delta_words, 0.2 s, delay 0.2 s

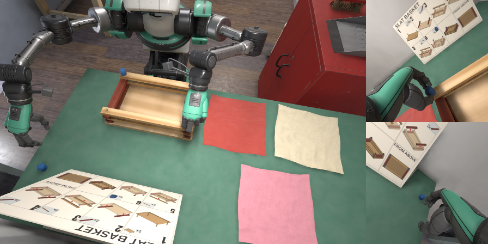R -490 614 282, -1 100 2, -25 2 -97, 45, tips 15 17 124, 24 77 126, 6 77 125, -10 40 66, -21 39 59. L 26 593 323, 0 100 -1, 19 1 98, 20, tips 15 -29 124, 23 -63 126, 7 -64 125, -10 -43 56, -22 -41 51. Base. Camera 1511, 1 88 48, 100 -1 0

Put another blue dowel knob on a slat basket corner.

R tipaway 0t500501500i500500500m500500500r500500499l500501500 L right 1 down 6 close 15t501493498i499504498m500503499r500500500l500500500 B500500500
